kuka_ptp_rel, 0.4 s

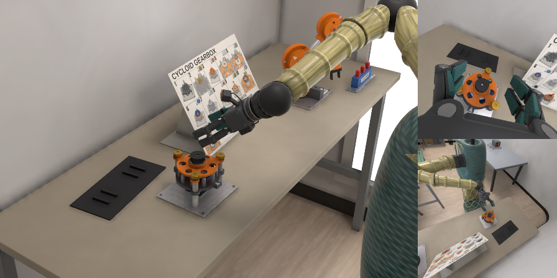R joints 114 48 64 132 40 63 91, 717 -99 1074, 79 16 -59, 21 -98 1, 88. Torso joints 661. Base. Camera -121 1034 1888, 51 -69 -51, -80 -60 1

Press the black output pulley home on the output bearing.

PTP_REL {A1 2.86, A2 1.83, A3 0.72, A4 3.82, A5 2.73, A6 1.95, A7 -0.18}
